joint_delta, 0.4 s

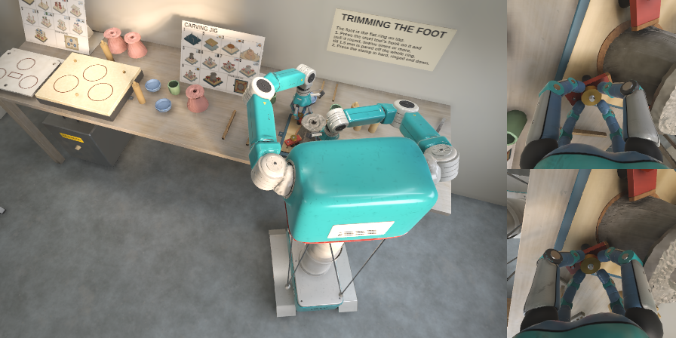R joints 71 18 -68 114 62 -102 142, 335 0 91, 18 2 -98, 76 -64 12, 30, tips 0 -22 122, 21 0 121, 0 21 121, -22 0 121. L joints 96 26 -98 65 -65 76 -78, 508 77 90, -17 -1 -99, -63 -76 12, 31, tips 0 21 121, 22 0 121, 0 -24 122, -21 0 122. Torso joints 393. Base. Camera -471 360 1256, 52 -3 -86, -7 -100 0

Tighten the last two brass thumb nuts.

R501500502503503497502508t500496501i504500501m500505501r496500501 L501500501497500503497499t500498499i500500500m500500500r501500500 B500500500
